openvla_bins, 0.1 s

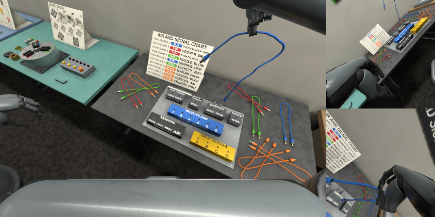R 278 -235 399, 31 63 71, 46 -76 47, 0, tips 17 36 107, 24 53 110, 6 45 64, -14 43 56. L -472 40 458, -1 54 84, -65 64 -42, 24, tips 17 -26 124, 25 -67 125, 6 -67 124, -14 -68 121. Base. Head 0 57. Camera 714, 0 -54 -84

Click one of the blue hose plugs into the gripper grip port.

113 135 126 128 128 128 0 128 128 128 128 128 128 128 128 128 128 128 128 128 128 128 128 128 128 64 128 128 128 128 128 128 128 128 128 128 128 128 128 128 128 128 128
